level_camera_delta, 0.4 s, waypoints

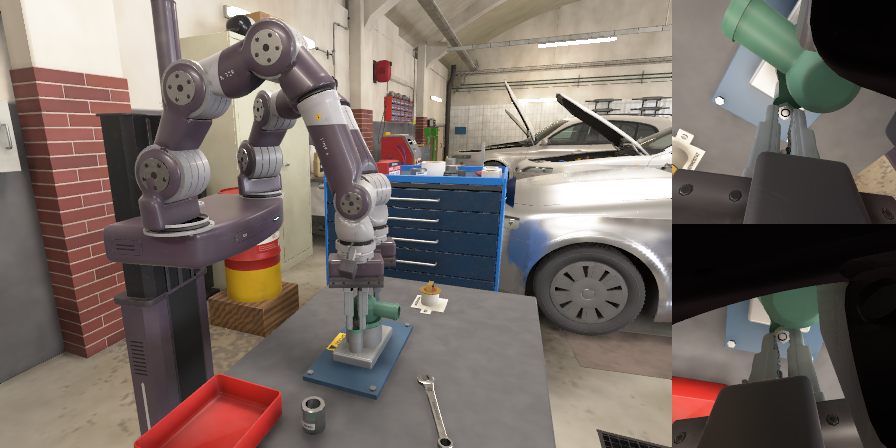R 30 336 653, -1 100 0, 100 1 0, 12. L 67 336 757, 1 100 0, -100 1 0, 12. Base. Camera 433, 0 23 97, 100 2 0

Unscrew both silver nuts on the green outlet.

R507500502501429499488 L495500498499429500488 B500500500
